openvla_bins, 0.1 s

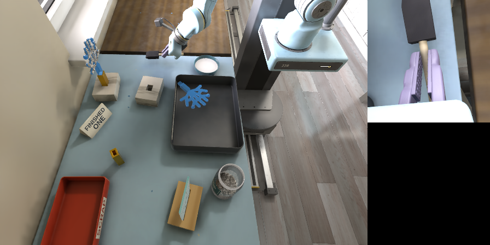R -79 -292 828, -65 38 66, 0 -87 50, 9. Base. Camera 614, 1 -51 -86

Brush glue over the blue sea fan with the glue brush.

143 124 122 130 122 102 0 128 128 128
